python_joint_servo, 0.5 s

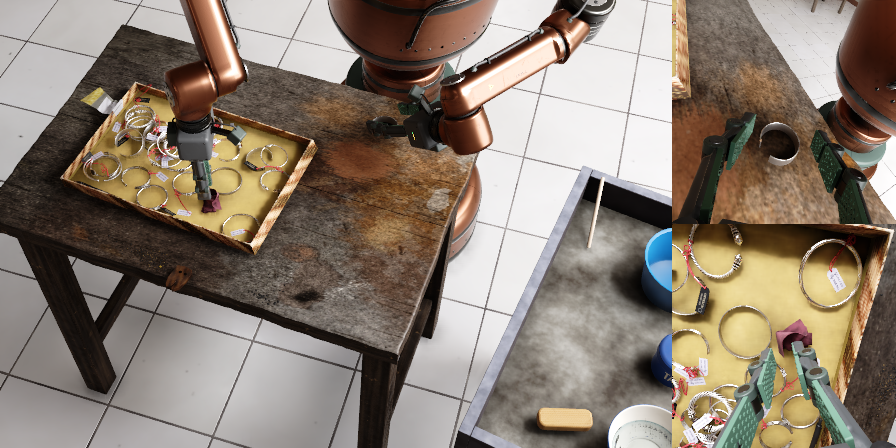R joints 19 129 -52 118 117 -45 117, 322 -655 50, 0 -1 -100, 89 -46 0, 23. L joints 88 2 -70 67 131 -90 90, 338 -246 52, -81 -13 -57, -16 99 0, 72. Torso joints 326. Camera 1446 -956 1459, -53 28 -80, 46 89 0
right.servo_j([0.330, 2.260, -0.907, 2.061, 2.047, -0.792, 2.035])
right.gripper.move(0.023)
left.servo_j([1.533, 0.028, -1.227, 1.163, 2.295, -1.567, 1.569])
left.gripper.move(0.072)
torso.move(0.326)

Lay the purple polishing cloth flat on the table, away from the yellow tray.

right.servo_j([0.365, 2.306, -0.910, 2.066, 2.100, -0.817, 1.997])
right.gripper.move(0.001)
left.servo_j([1.639, 0.059, -1.144, 1.099, 2.371, -1.675, 1.597])
